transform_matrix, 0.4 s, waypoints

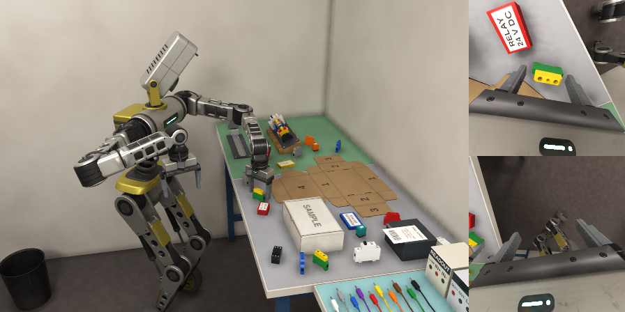R 312 -300 174, 0 0 -100, -67 -74 0, 110. L 503 -16 32, 0 1 -100, -93 36 1, 78. Base. Camera 961 -1369 896, -35 83 -44, 93 37 -4
right matrix: 0.739 -0.674 0.001 0.312 -0.674 -0.739 0.001 -0.300 0.000 -0.002 -1.000 0.174; gripper: 0.110
left matrix: -0.360 -0.933 -0.003 0.503 -0.933 0.360 0.006 -0.016 -0.004 0.005 -1.000 0.032; gripper: 0.078
base: 0.000 0.000 0.000

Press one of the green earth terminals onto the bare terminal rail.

right matrix: 0.739 -0.674 0.001 0.312 -0.674 -0.739 0.001 -0.300 0.000 -0.002 -1.000 0.175
left matrix: -0.360 -0.933 -0.001 0.503 -0.933 0.360 0.005 -0.016 -0.004 0.003 -1.000 0.019; gripper: 0.038
